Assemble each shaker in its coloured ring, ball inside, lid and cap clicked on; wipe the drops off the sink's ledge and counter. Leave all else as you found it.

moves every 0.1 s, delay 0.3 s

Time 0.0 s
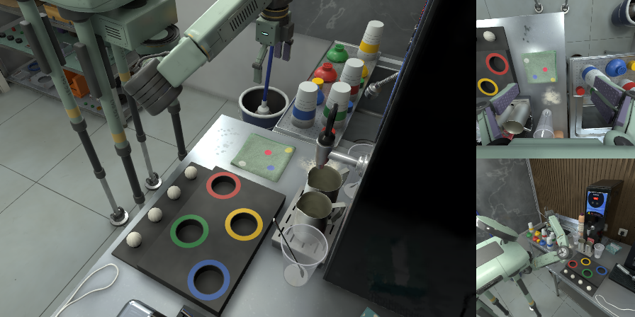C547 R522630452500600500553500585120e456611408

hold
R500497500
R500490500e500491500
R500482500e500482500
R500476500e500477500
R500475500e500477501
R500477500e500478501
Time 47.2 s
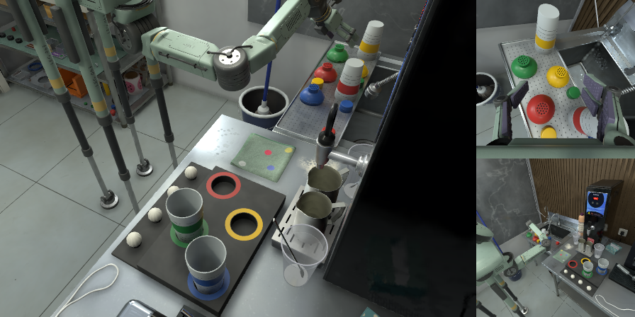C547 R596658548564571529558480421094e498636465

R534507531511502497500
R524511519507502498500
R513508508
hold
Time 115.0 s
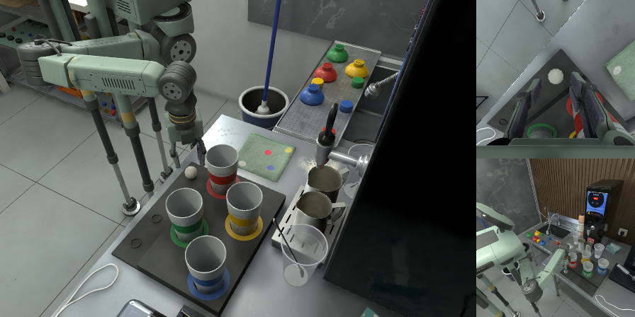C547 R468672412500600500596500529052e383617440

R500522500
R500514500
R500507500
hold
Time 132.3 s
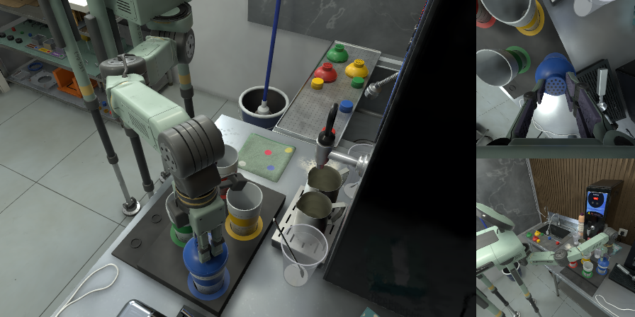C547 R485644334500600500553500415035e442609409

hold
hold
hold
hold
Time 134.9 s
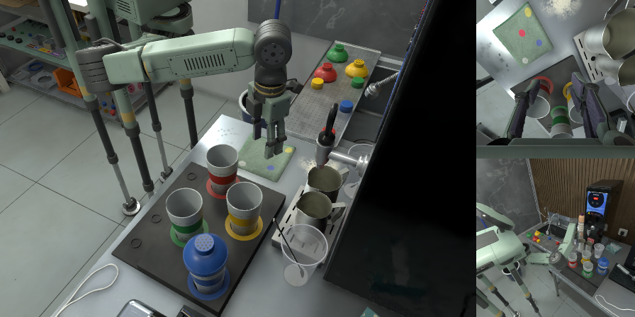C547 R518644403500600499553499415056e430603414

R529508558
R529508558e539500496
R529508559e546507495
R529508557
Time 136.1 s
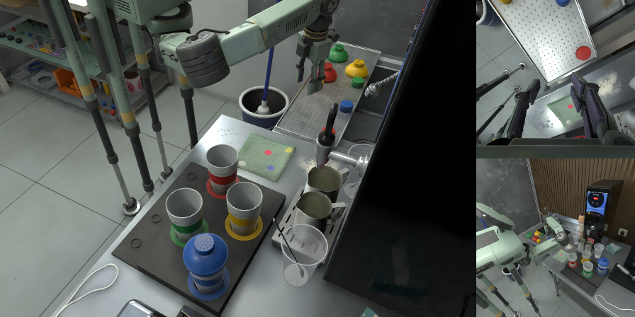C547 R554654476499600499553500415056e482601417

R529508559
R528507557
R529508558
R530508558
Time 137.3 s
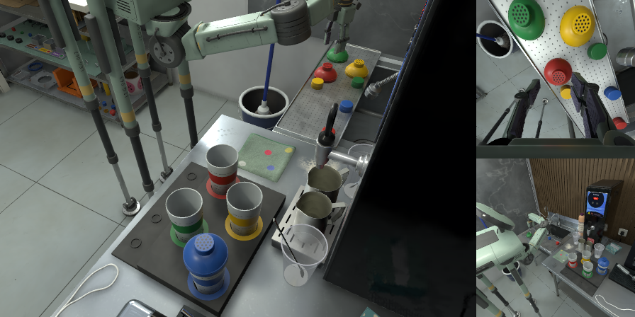C547 R589664549499600500553500415056e536608473

R521513541
R514516525
R509511510
R504505503
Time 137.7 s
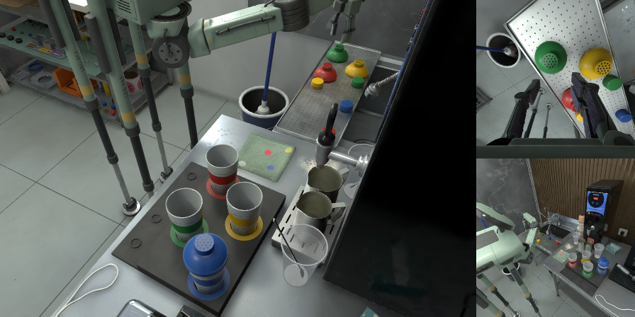C547 R600668573499600500553501415056e540614503

R502500499
hold
hold
hold
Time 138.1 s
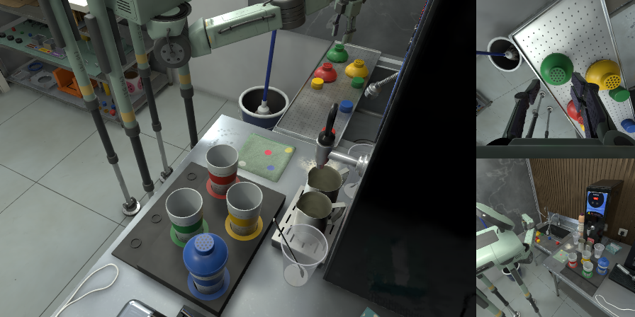C547 R602672578500600500553500415056e539618514

R502509499
R504518499
R504524499
R502521500
R500515500
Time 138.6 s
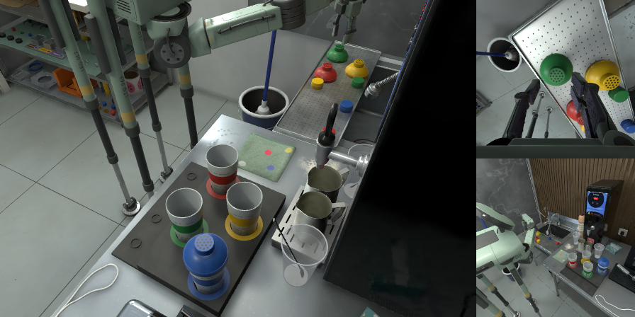C547 R603673577500600500553500415056e539618513

R500509500
R500505500
R500502500
hold
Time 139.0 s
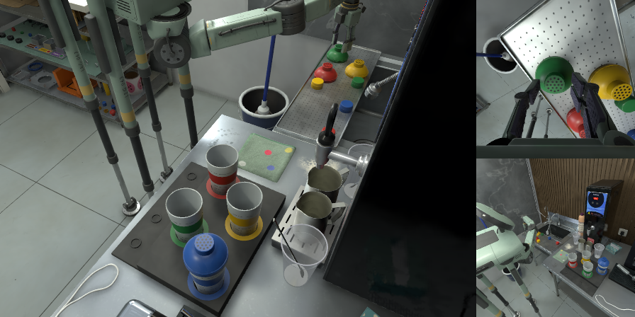C547 R604681577500600500553500415056e540622513

R500499500500500500460
R500500500500500500460
R500500500500500500460
R500500500500500500460
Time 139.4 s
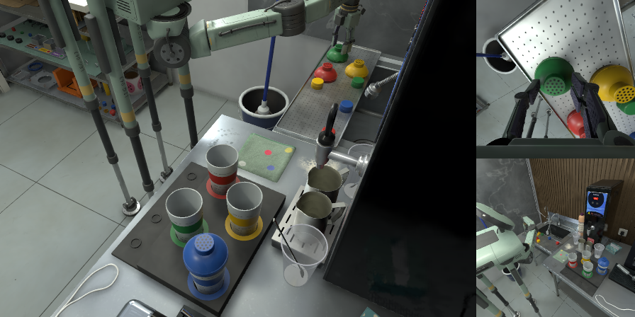C547 R604682577500600500553500415056e540623513

R500500500500500500460
R500500500500500500463
hold
R500500500
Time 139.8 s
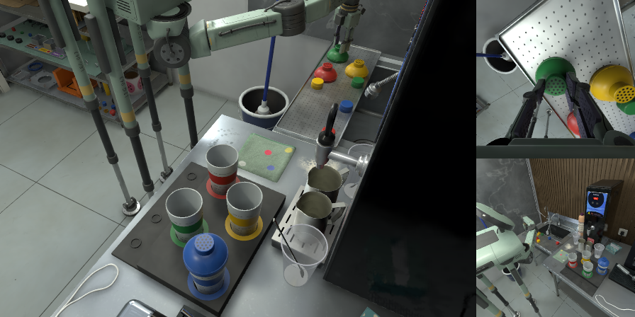C547 R604682577500600500553500415036e540623513

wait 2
R499490499
R497480496
R490470485
R482468471e499472455
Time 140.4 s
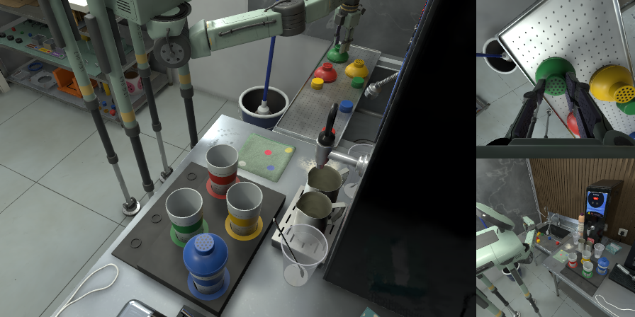C547 R604682577500600500553500415035e540623513

R473471456e497471438
R467477448
R463481444
R463481443
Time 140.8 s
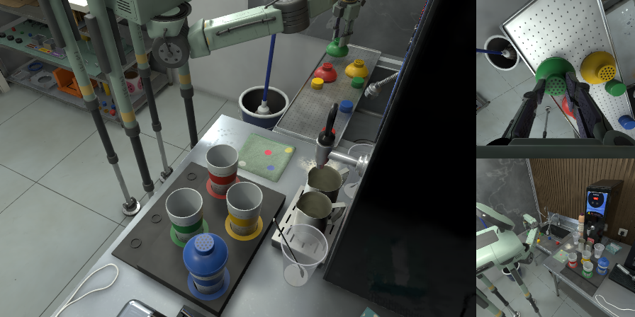C547 R599670569501600500553499415035e540615503

R463481443
R464482444e476496441
R463482443e473501442
R464482443e468498445
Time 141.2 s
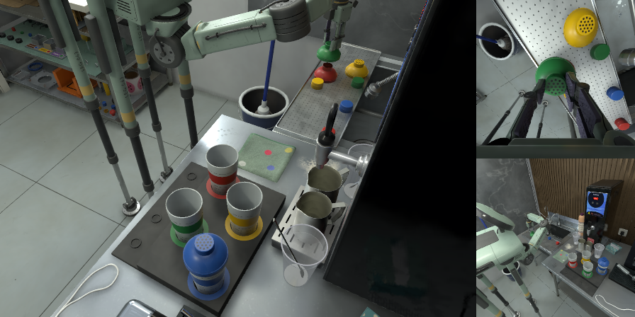C547 R584662546502600501553500415035e535605473

R464481444e463493451
R464481445e458494453
R463482444e455496456
R463482443e451498458
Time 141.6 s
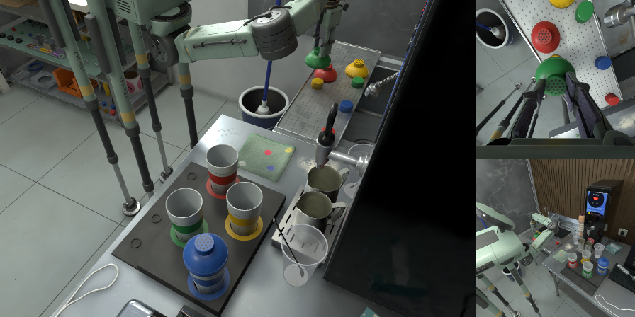C547 R569654522501600501553500415035e523603448

R463482443e449502461
R464483445e446501467
R464484443e440498470
R464485443
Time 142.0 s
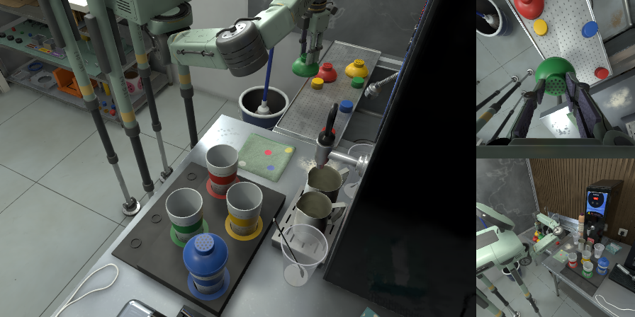C547 R554647499501600501553500415035e503601429

R464487444
R463489442e438510482
R463490442e431497492
R463491443e430493499
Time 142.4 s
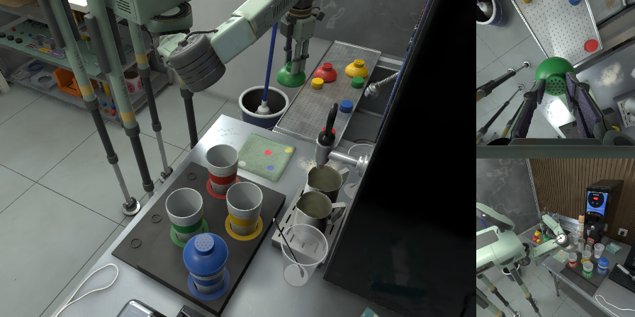C547 R539640476501600500553500415035e479602416

R463493443e432493505
R463495443e435494510
R462495441e439499512
R462496442e446499515
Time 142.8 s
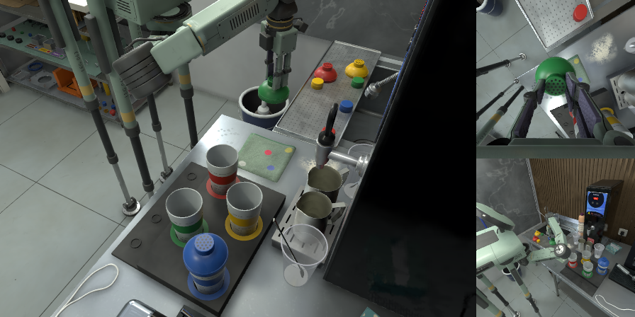C547 R524636452501600500553500415035e451603411

R463497442e454500516
R462497441e458496519
R463497442e466496518
R462497441e473502513
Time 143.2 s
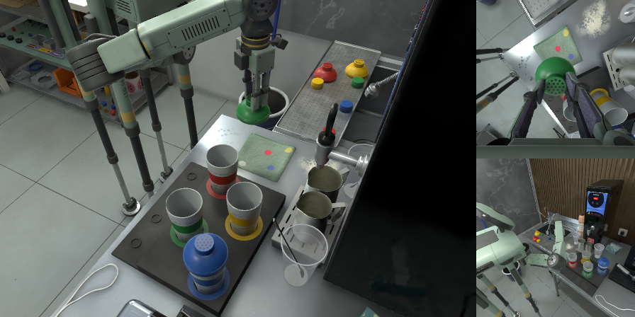C547 R509635428500600501553500415035e426603415

R463497443e479498513
R463497443e484495512
R463497443e490499507
R463497442
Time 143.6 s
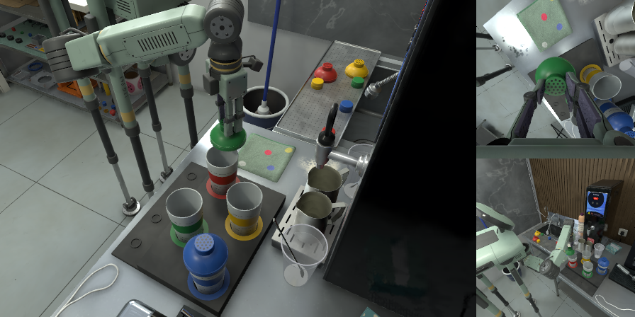C547 R493634403500600501553501415035e411602422

R464498442
R466499446
R472504455e504494500
R480508467e503492502
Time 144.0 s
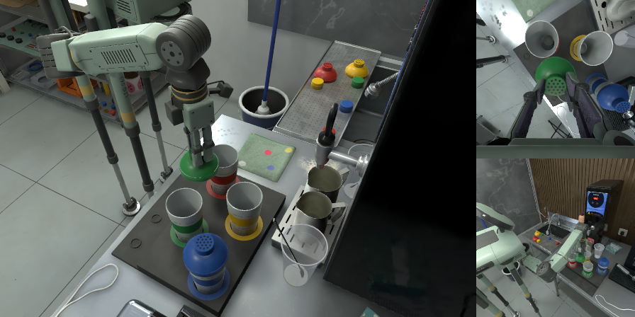C547 R477632379500600501553501415035e406603425

R489509481e501497501
R496509491
R500505497
hold
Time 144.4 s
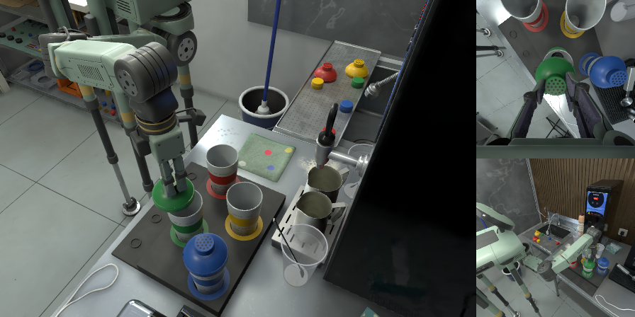C547 R466634362500600501553501415035e408602424

hold
hold
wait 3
R503502502
R506503504
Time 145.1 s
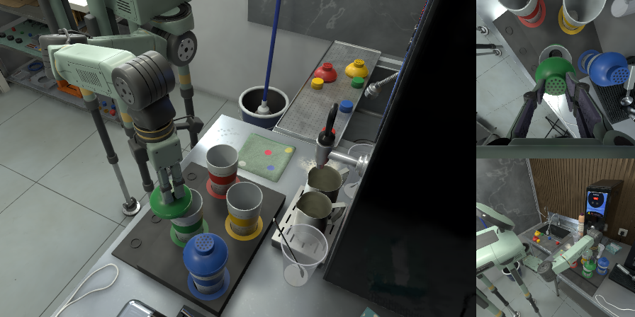C547 R466636361500600500553500415035e407602424

R510506506
R513508508
R511511507
R507512505
R503512502
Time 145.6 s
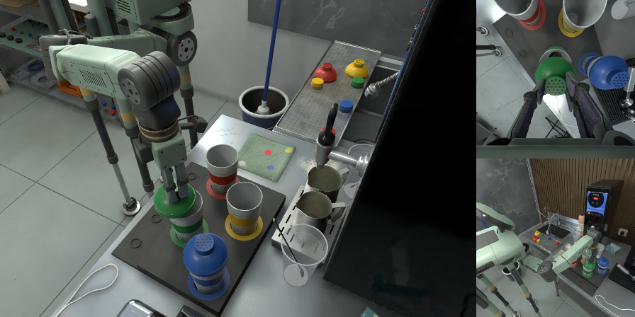C547 R468637362500600500553500415035e408603424

R501512501
R500511500
R500510500
R500511499
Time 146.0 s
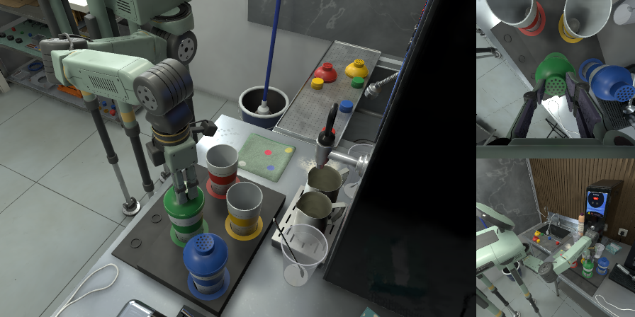C547 R472642365500600500553500415035e407605423

R500511499
hold
hold
hold
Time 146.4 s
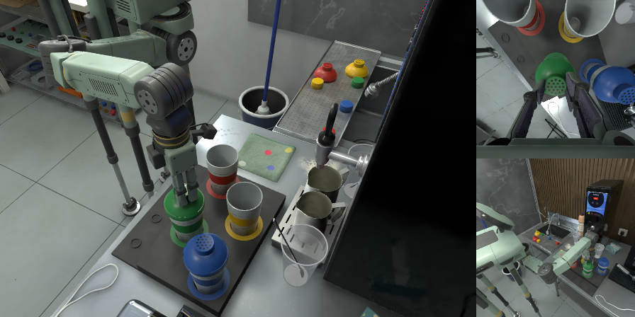C547 R472644365500600499553499415035e406606423

hold
hold
R501509500
R501506500
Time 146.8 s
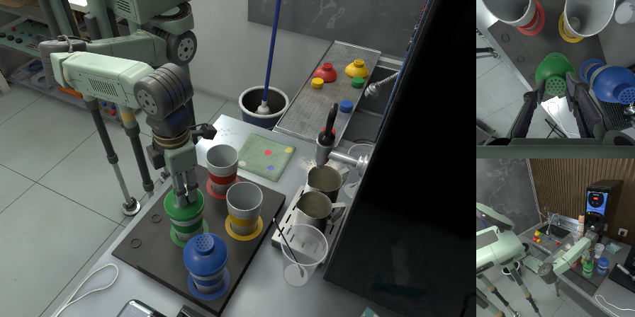C547 R472644365500600499553499415035e406606423

R501504500
R500502500501500500520
hold
hold
